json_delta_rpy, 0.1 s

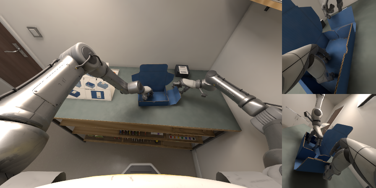R 674 -275 90, 17 46 -87, 35 80 49, 24, tips 15 24 122, 17 81 124, 7 47 81, -11 43 71. L 648 -53 18, 0 0 -100, -73 69 0, 46, tips 14 -23 133, 26 -88 135, 6 -82 135, -11 -44 70. Base. Head 0 50. Camera 130 -4 702, 64 0 -77, 0 -100 0

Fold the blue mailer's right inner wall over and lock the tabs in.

{"right": {"position": {"x": -0.2, "y": 12.6, "z": 8.5}, "rotation": {"roll": -2.2, "pitch": 1.3, "yaw": -0.8}, "grip": 0.24}, "left": {"grip": 0.48}, "base": {"forward": 0.1, "left": 0.0, "turn_left": 0.0}}
